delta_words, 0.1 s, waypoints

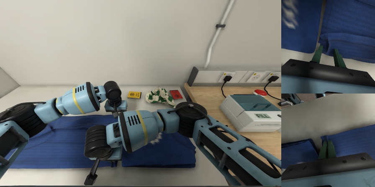R -127 505 117, 1 100 0, -100 1 -1, 4. L -132 489 335, 0 100 0, -100 0 -1, 36. Base. Head 0 42. Camera 1380, 0 67 74, 100 0 0

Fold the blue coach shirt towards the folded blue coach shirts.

R right 0 tipaway 0 close 2 L right 1 up 14 away 4 tipleft 1 open 6 B500500500 E495500
